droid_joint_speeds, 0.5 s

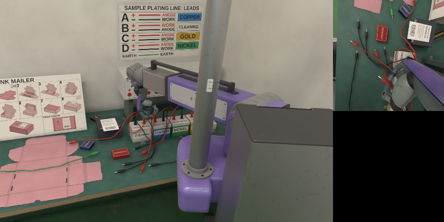R joints -42 85 133 -14 -96 -34, 490 311 174, -13 -80 -58, 21 55 -81, 0, tips 19 37 105, 19 57 103, 7 33 70, -8 29 64, -17 31 56. Torso joints 689. Base. Camera -673 276 819, 88 -1 -47, 2 -100 5

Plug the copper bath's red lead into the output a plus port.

[0.01, 0.07, 0.046, -0.11, -0.02, 1.18, 1.00, 0.000, 0.000, 0.000, 0.000, 0.000, 0.000, 0.000, 0.000, 0.000, 0.000, 0.000, 0.000, 0.000, 0.000, 0.000, 0.000, 0.000, 0.000, 0.000]
